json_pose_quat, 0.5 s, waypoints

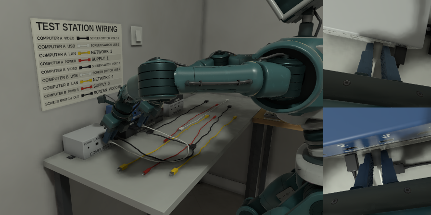R 601 74 51, 50 1 -87, 1 -100 0, 15. L 601 279 51, 51 0 -86, 0 -100 0, 15. Base. Camera -29 906 420, 51 -81 -27, -84 -54 1
{"right": {"position": [0.601, 0.074, 0.051], "rotation": [0.002, -0.966, -0.006, -0.260], "gripper": 0.015}, "left": {"position": [0.601, 0.279, 0.051], "rotation": [0.000, 0.965, -0.002, 0.264], "gripper": 0.015}, "base": [0.000, 0.000, 0.000]}

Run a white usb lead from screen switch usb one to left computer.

{"right": {"position": [0.600, 0.073, 0.051], "rotation": [0.000, -0.967, -0.006, -0.257], "gripper": 0.030}, "left": {"position": [0.600, 0.279, 0.052], "rotation": [0.001, 0.964, -0.006, 0.265], "gripper": 0.030}, "base": [-0.001, 0.000, 0.000]}
